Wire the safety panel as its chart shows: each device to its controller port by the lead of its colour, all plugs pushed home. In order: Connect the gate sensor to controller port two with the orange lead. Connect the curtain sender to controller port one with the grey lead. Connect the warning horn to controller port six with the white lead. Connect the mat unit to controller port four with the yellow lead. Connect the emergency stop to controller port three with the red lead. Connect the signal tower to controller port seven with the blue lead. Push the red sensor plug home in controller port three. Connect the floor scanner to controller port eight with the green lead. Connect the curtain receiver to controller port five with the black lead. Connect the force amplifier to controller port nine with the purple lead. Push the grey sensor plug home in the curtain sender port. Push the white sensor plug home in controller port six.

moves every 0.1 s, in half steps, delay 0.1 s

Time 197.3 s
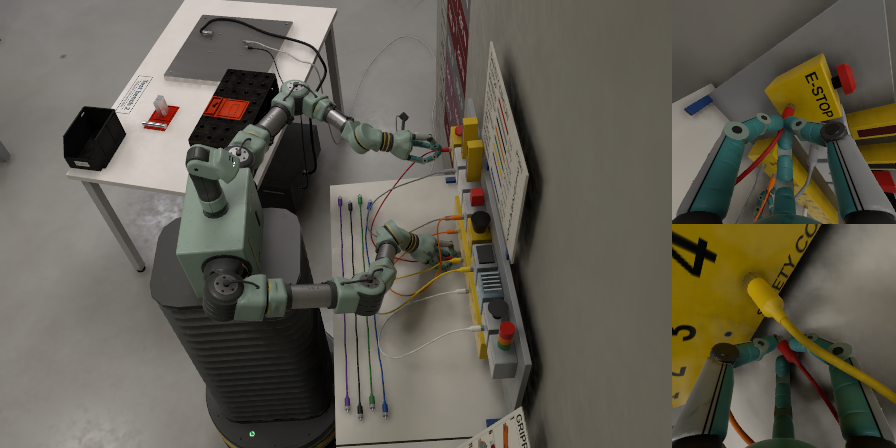C552 R539936548574567508434575492014t500485645i514506645m487506645e476873479 L536881612594533502533406501002t500508644i508496645m492496645e426854656

Rt500509496i485494492m515494492
hold
R498496498i486495493
R494488498
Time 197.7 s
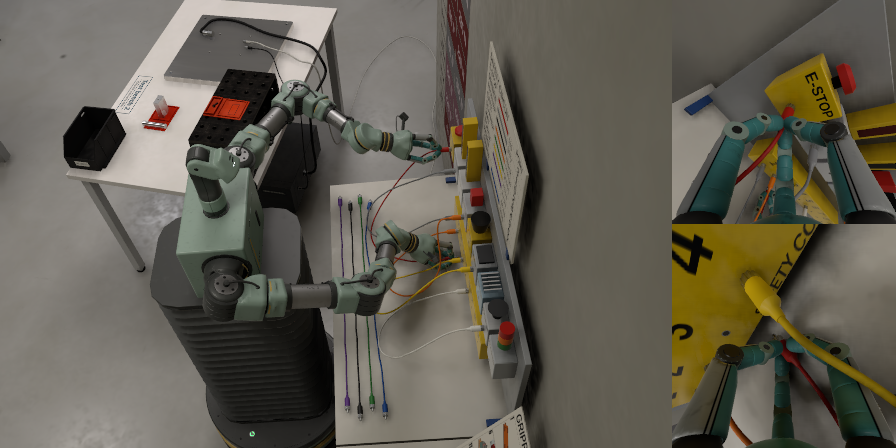C552 R539936548574567508434575492009t500490643i513504645m487504645e476873479 L536881612594533502533406501002t500508644i508496645m492496645e426854656

R490480498i485495493
R486474500500502498500
R486474500500504496500
R482468502500508494500t500506497
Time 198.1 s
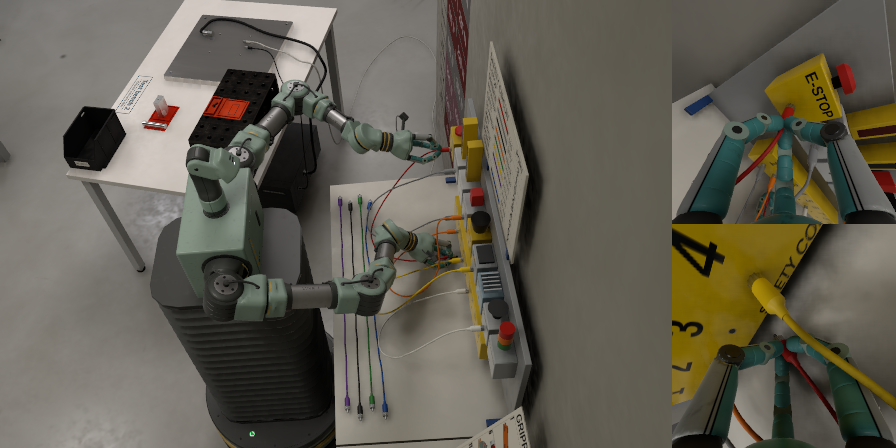C552 R538933548574566508434575492008t500491643i513504645m487504645e476872479 L536881612594533502533406501002t500508644i508496645m492496645e426854656

R482460504500510492500
R484452506500510492500m515494492
R492452506500510492500
R498456504500508494500
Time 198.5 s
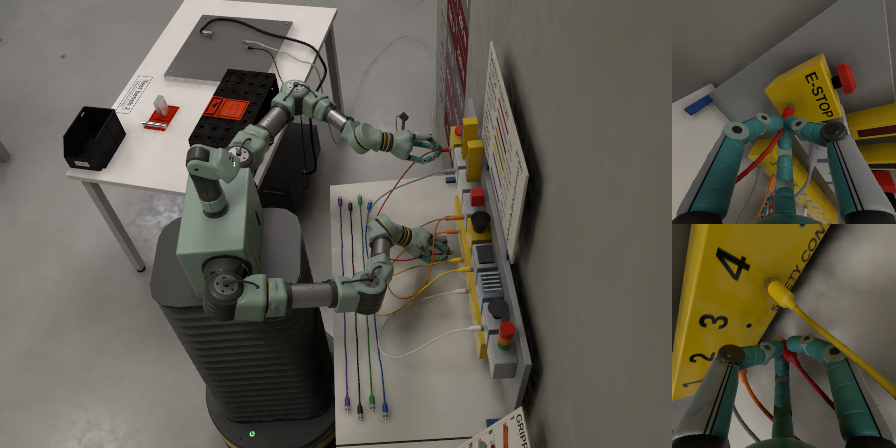C552 R535926549578563504437578496008t500491643i513504645m487504645e477870480 L536881612594533502533406501002t500508644i508496645m492496645e426854656

R500466504500506494500
R500478500
hold
hold
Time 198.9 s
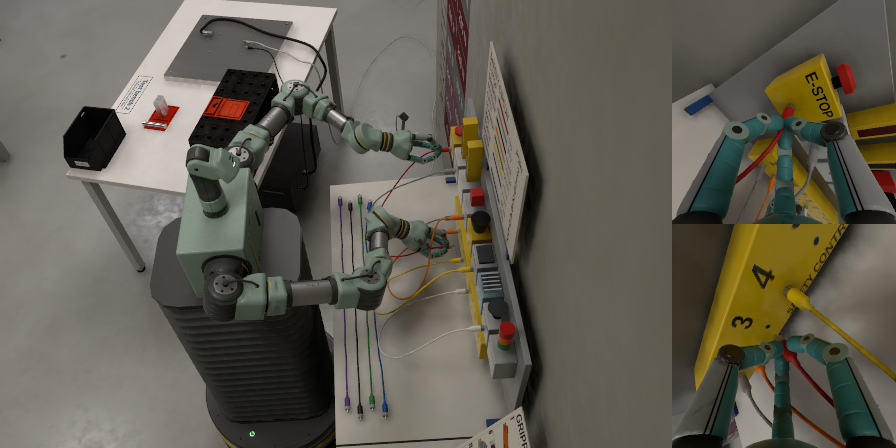C552 R536921550580561501439580498008t500491643i513504645m487504645e477869481 L536881612594533502533406501002t500508644i508496645m492496645e426854656

hold
hold
R510494498502502508500t500508496i482493490m518493490
R522492498502504514500t500510495i480491488m521491488
R526490499502504512500t500510494i479491487m521491487
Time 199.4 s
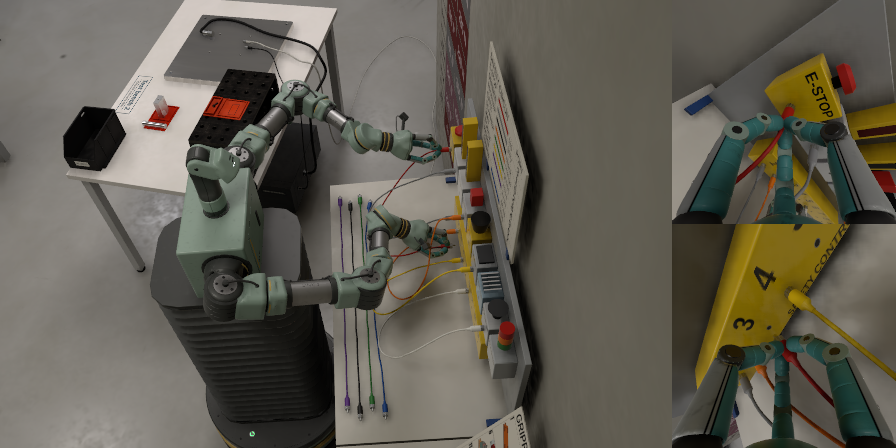C552 R537921550577563501437577499007t500492643i513504645m488504645e477868482 L536881612594533502533406501002t500508644i508496645m492496645e426854656

R520494498
R514496498
R512496496
R510498496t500509495
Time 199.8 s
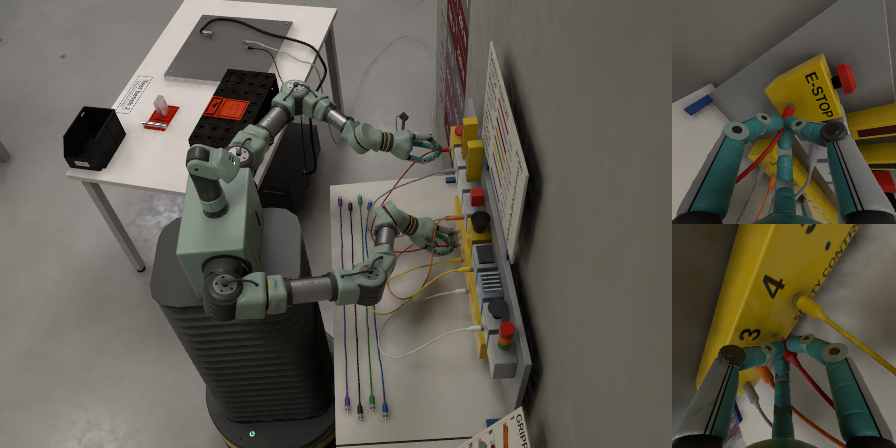C552 R540921550575566500434575500007t500493642i513504645m488504645e477867483 L536881612594533502533406501002t500508644i508496645m492497645e426854656

R510498496
hold
Rt500508496i479491487m521490486
hold
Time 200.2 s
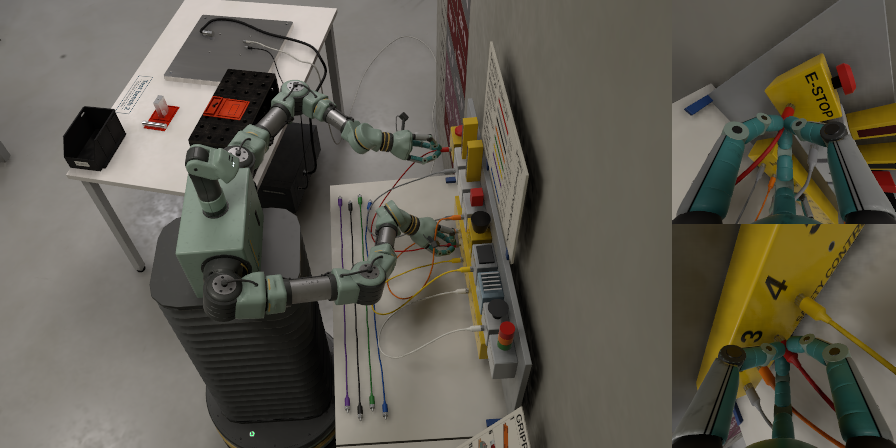C552 R541921550575566501434575500006t500493642i513505645m488505645e477866484 L536881612594533502533406501002t500508644i508496645m492497645e426854656

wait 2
R506498494
R508500494
hold
Rt500505497i484493491m516493490
R504498496t500502499i494497497m506497497
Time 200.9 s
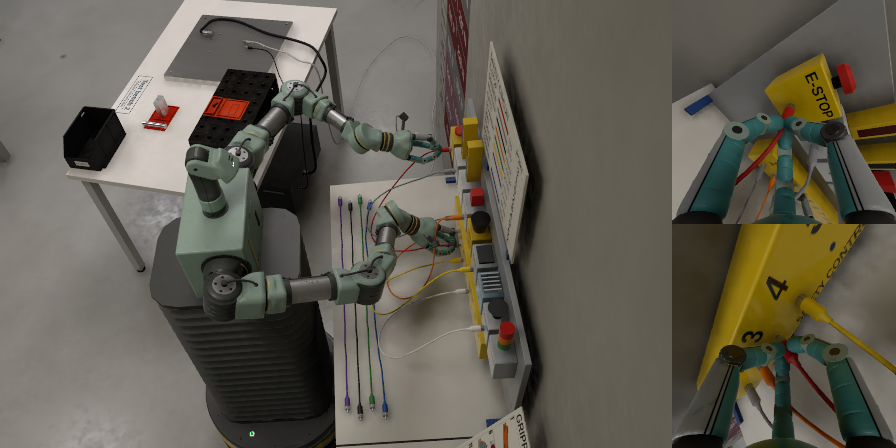C552 R541920550575566501434575500006t500493642i513505645m488505645e477866484 L536881612594533502533406501002t500508644i508496645m492497645e426854656

R500498498t500499500i501500500m499500500
R498498498502500500500t500497500i502501500m499501500
R496498498t500496501i502501500m498501500
R490502498502500492500t500495501i502502500m497502500
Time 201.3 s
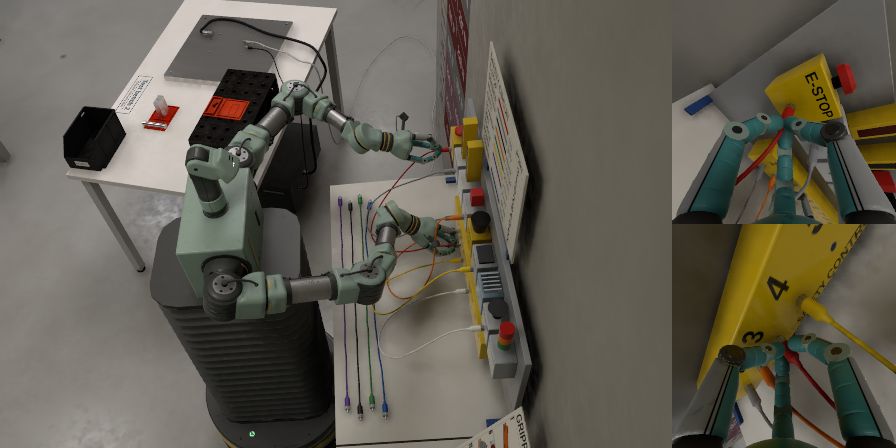C552 R542921550575566501434575500011t500492642i515506646m486506646e477867483 L536881612594533502533406501002t500508644i508496645m492497645e426854656

R482504498500500482500i502501500
R476508498498500476500t500497501i501501500
R474508497501498474500t500495502i501502500m499502500
R478508498500498476500t500493503i501502501m499502501
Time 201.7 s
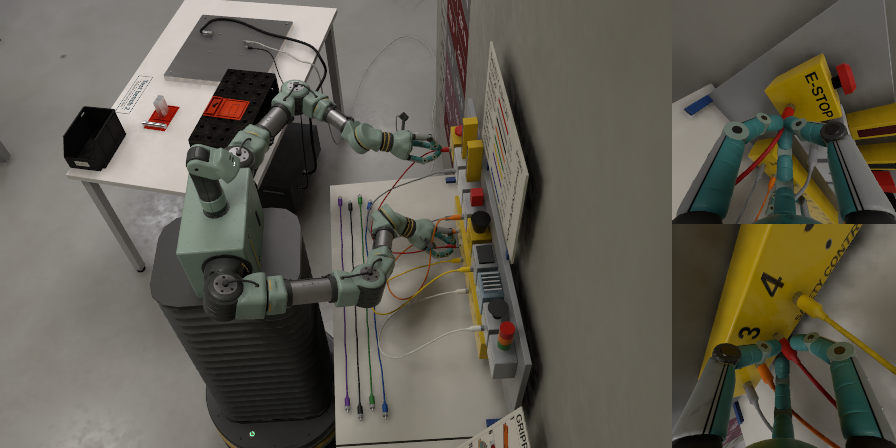C552 R539922550582558501442582500017t500487643i517507646m483507646e476871483 L536881612594533502533406501002t500508644i508496645m492497645e426854656

R480508498501498474500i501502501m499502501e492524508
R484508500501500474500t500496502i501502501m499502501e490522512
R484510500501500474500t500500501i498500501m502500501e488528512
R488506498500500476500t500504499i494498498m506498498
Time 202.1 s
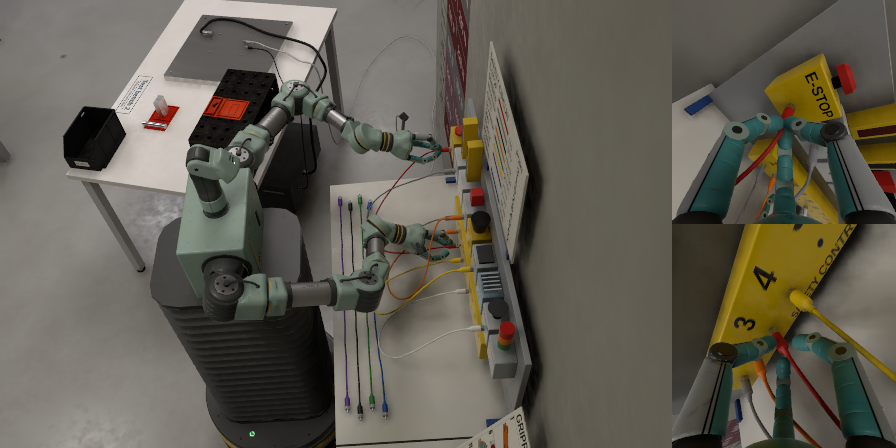C552 R536923550590544502456590500024t500480646i518510646m482510646e474875483 L536881612594533502533406501002t500508644i508496645m492497645e426854656

R492506498500500478500t500502500i498499500m502499500
R496500498500498484500
hold
hold
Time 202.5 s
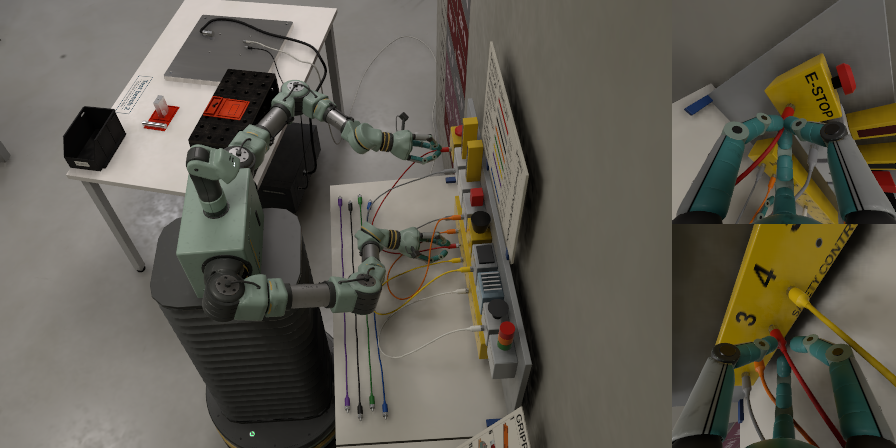C552 R535924550594533502467594500019t500482646i515509646m485508646e473879483 L536881612594533502533406501002t500508644i508496645m492497645e426854656

Rt500504500i497498500m503498500
Rt500505500i496498500m504498500
Rt500505500i496498500m504498500
Rt500499500i496497500m505498500
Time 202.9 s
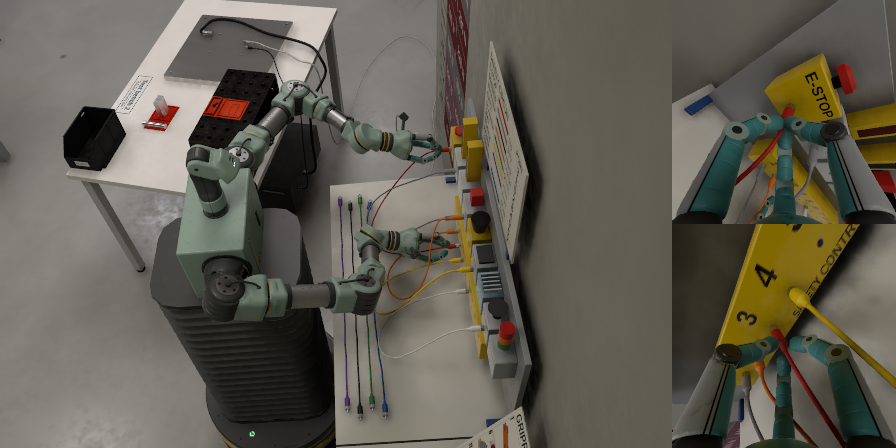C552 R535924550594533503467594500013t500485647i513507647m487507647e473879483 L536881612594533502533406501002t500508644i508496645m492497645e426854656

Rt500504498i496498498m504498498
Rt500507497i493496496m507496496
Rt500508497i493496496m506496496
R500492498t500507497i493496496m507496496
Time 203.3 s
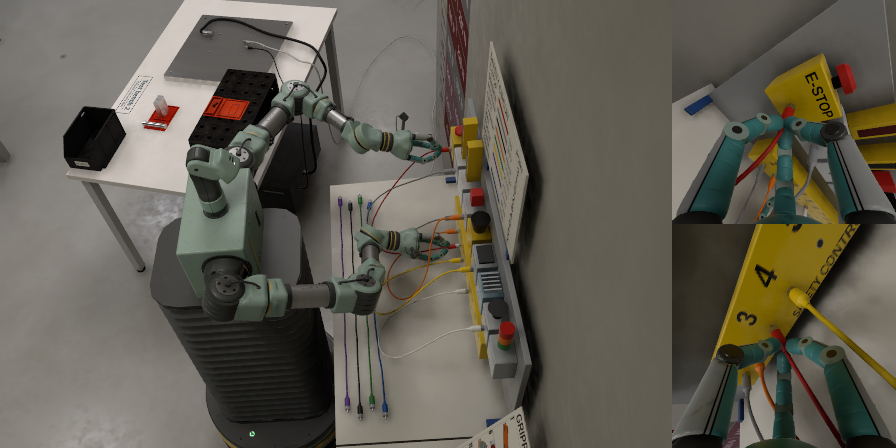C552 R535924550594533503467594500006t500488646i509505646m491505646e473879483 L536881612594533502533406501002t500508644i508496645m492497645e426854656

R502486496t500505498i495497497m505497497
R508486496
R514490494t500505498i494496497m506496497
R520496494t500505498i493496496m507496496
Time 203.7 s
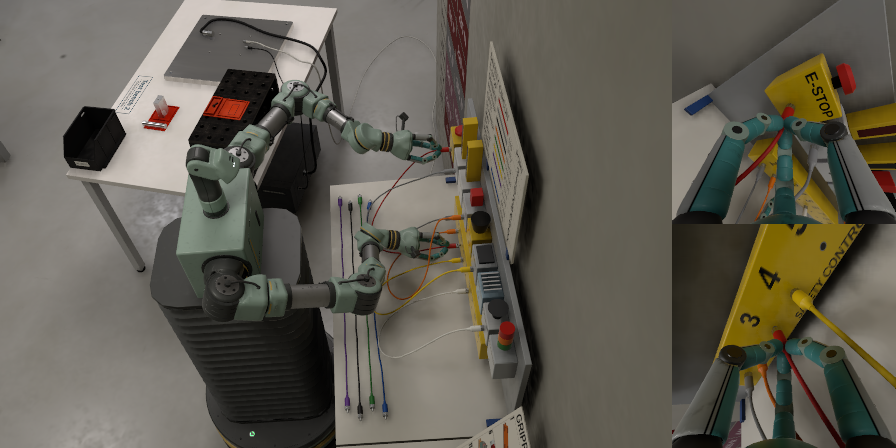C552 R536923550594533503467594500004t500490645i509506645m492505645e473878483 L536881612594533502533406501002t500508644i508496645m492497645e426854656

R524496492500502498500t500505498i492495496m508495496
R522498492t500505498i491494495m509494495 L500498498500500500500
Rt500505498i490492494m510493494
R512496494t500505497i489491493m511492493
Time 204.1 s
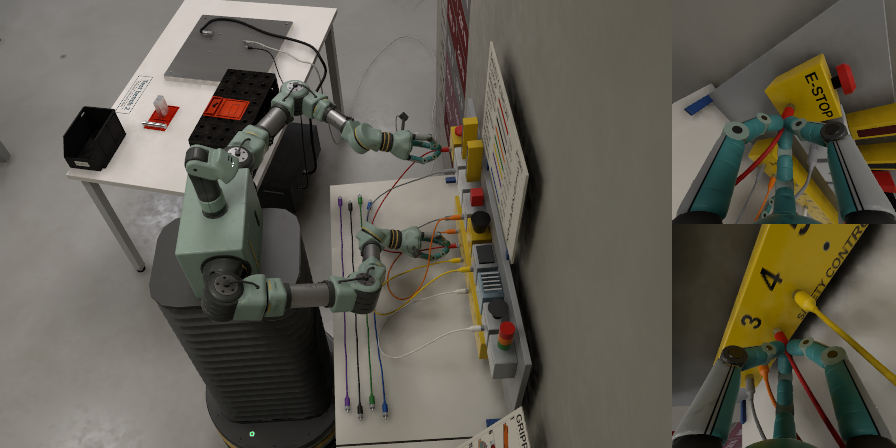C552 R537923550594533503467594500004t500493644i509507645m492507645e473878484 L536881612595533502533405501002t500508644i508496645m492497645e426855656

R504496496t500506497i488491492m512491492
R502496496t500507497i487490492m513491492
Rt500507497i486490491m514491491
Rt500508496i485490490m515491490
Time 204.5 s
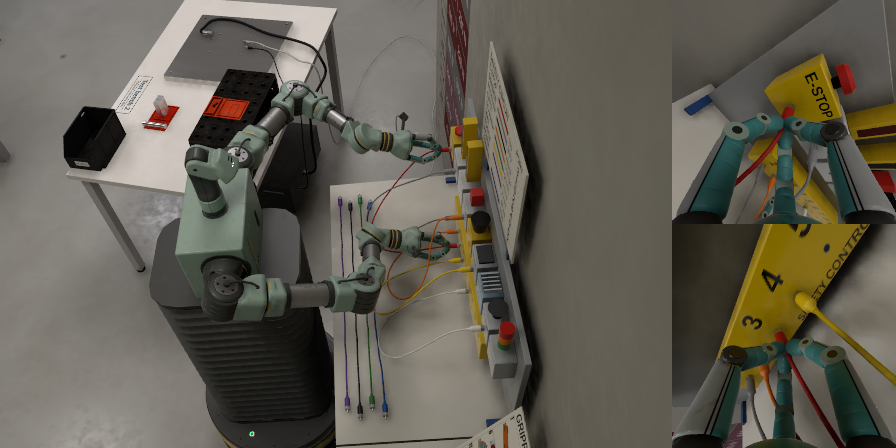C552 R537922550595532502468595500002t500493644i509506645m492505645e473878484 L536881612595532502532405501002t500508644i508496645m492496645e426855656

Rt500509495i483490489m516490489
Rt500510494i482489488m517490488
hold
Rt500512494i481489487m518489487
Re506478512
Re510460518
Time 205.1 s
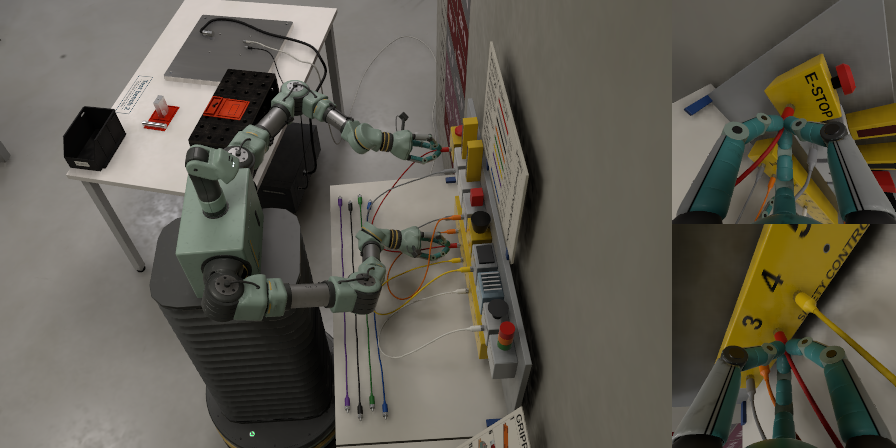C552 R537922550595532502468595500002t500493644i509506645m492505645e473877484 L536881612595532502532405501002t500508644i508496645m492496645e426855656

Re513446526
Re511446530
Rt500510494i482489488m517489488e507456526 Lt500491495i486508491m515508490
Rt500502497i491494493m509495493 Lt500498498i494503495m507503495
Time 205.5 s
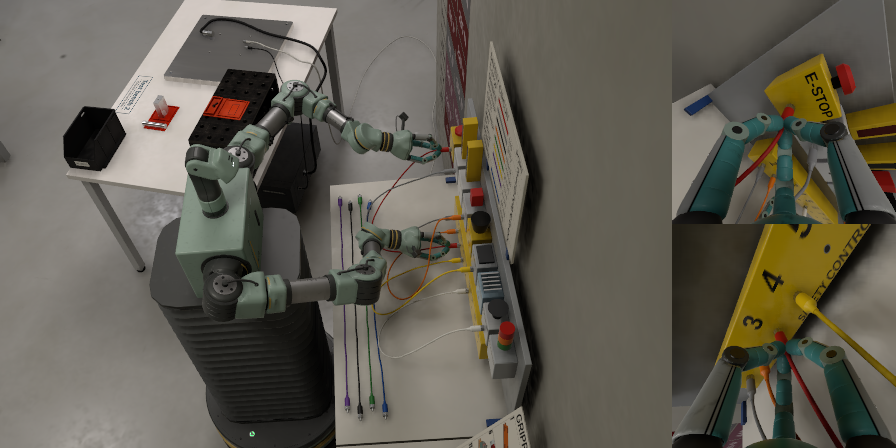C552 R537922550595532502468595500002t500493644i509506645m492505645e476868488 L536881612595532502532405501002t500508644i508496645m492497645e426854656

R502498498t500491501i504501499m496502499 Lt500509501i505497500m495496500
Rt500485502i510505501m490506501 Lt500514503i510494502m490493502
Rt500484503i511507502m488507502 Lt500515503i511493502m489492502
Rt500488503m491505502 Lt500511502i508495502
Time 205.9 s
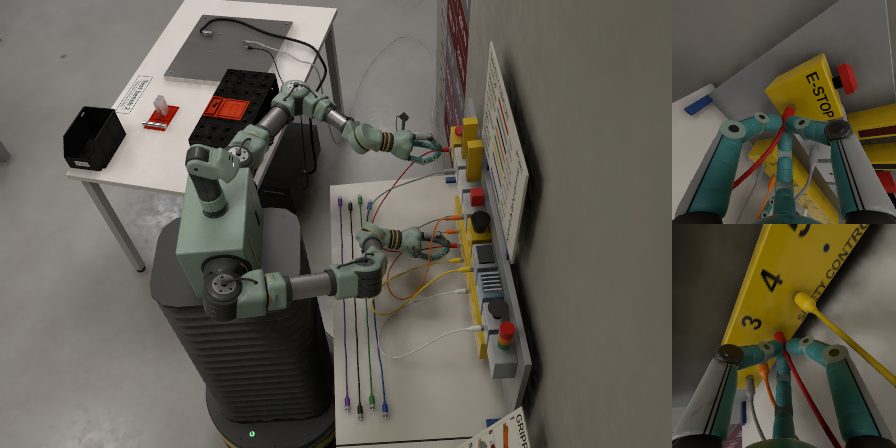C552 R537922550595532502468595500016t500483645i514508645m486508645e476867488 L536882612594533502533406501017t500517646i514492645m486492646e426854656

Rt500497501i503502501m496502501 Lt500503501i503498501m497498501
Rm499501501 Lt500499500
Rt500502500
R494496496 L494494498
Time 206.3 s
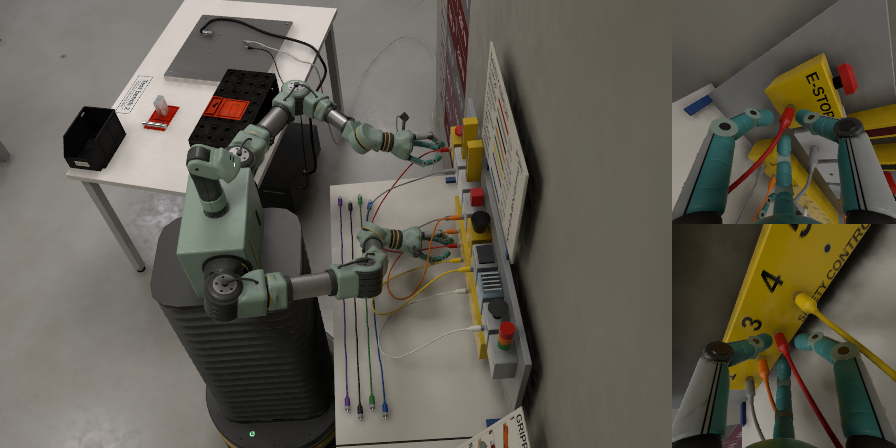C552 R537922550595532502468595500029t500477647i519511647m480511647e476867488 L536881612594533502533406501029t500523647i519489647m481489647e426854656

R492494496 L492494498
R488490498 L488488498
R482482500 L482482496
R474472501500500502500 L474474495500496504500
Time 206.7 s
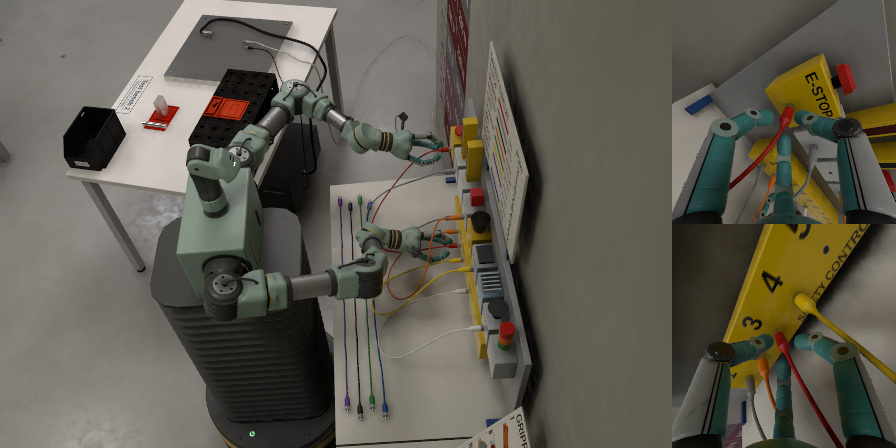C552 R536922550595532502468595500029t500478647i519511647m481511647e476867488 L535880612594533502533406501028t500522647i519489647m481489647e425854656

R464458503500500506500 L464468495498492512500
R452444507500502512500 L452464497498486520500
R440432507500502516500e510462496 L440466495495482528500
R428426501500504518500e510460494 L428476493495480532500
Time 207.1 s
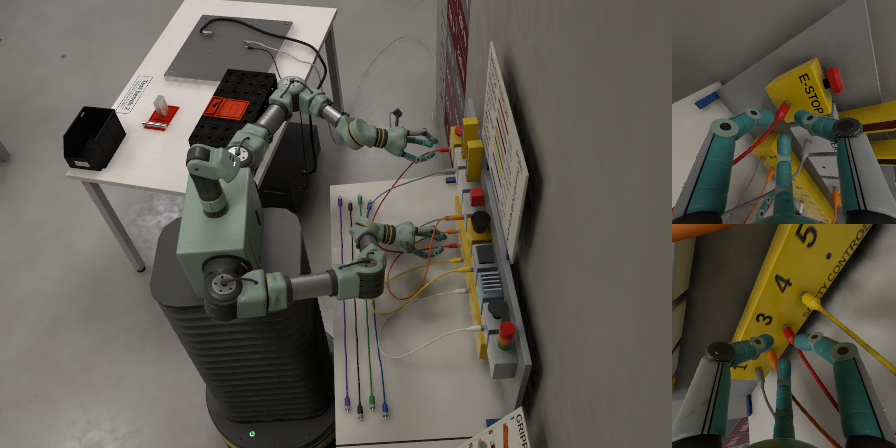C552 R530915551593537502463593500029t500478647i519511647m481511647e478862486 L528876612591540506540408504028t500522647i519489647m481489647e424849657

R420424492500504518500e510460490 L418488492493478536500
R408422482500504518500e510462486 L408496494495476536500
R403424470500504518500e510444490 L402500496495476536500
R403430456502508516500e510426492 L404504496495476532500
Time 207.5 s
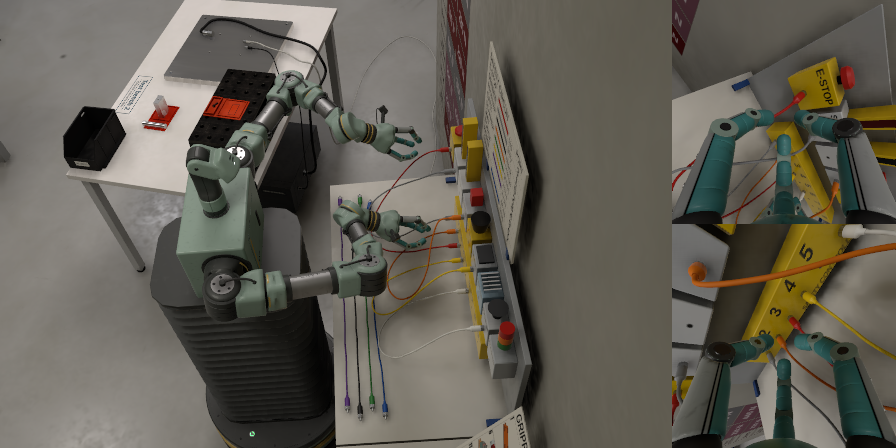C552 R515902550588547500453588501029t500478647i519511647m481511647e480855483 L514874612580558516557419514028t500522647i519489647m481489647e424844658

R415442438502516514500e508408498 L414508498495474526500
R432462419502526512500e500384504 L430516501498472518500
R448480397502534508500e494380504 L446522503498470510500
R462496381502540506500 L458526503500470504500
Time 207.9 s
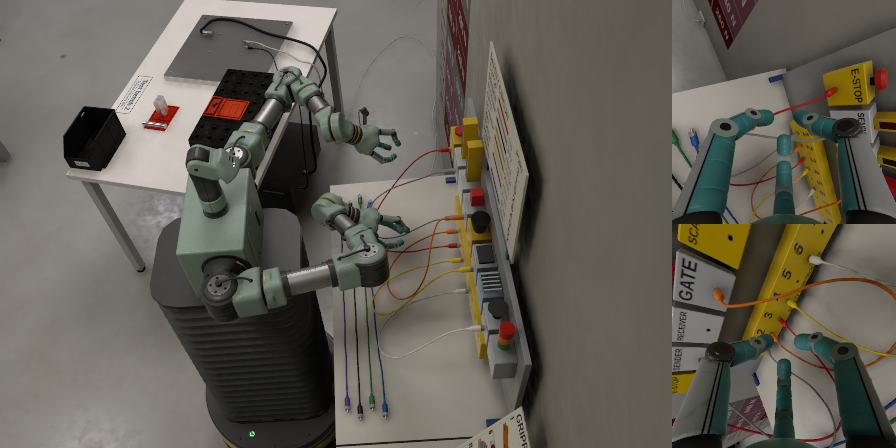C552 R501893539584554493446584507029t500478647i519511647m481511647e480835483 L499877612567569526565428525028t500522647i519489647m481489647e425842657

R469504369502544506500 L466528503500468502500
R473508365502548506500 L472528503502468500500
R473508363504548504500e495450468 L476528504502468500500
R473508365504548504500e497464458 L476528506502470498500
